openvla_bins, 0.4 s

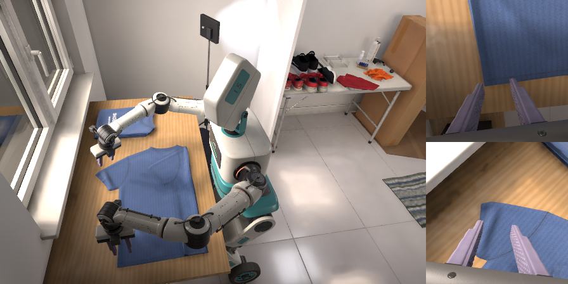R -530 91 1412, -32 49 81, 69 -46 55, 50. L -357 426 1125, -4 73 68, 98 -11 18, 47. Base. Camera 1951, 5 -73 -68

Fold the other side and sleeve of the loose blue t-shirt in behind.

119 137 141 128 129 129 94 126 135 133 128 128 128 87 128 128 128
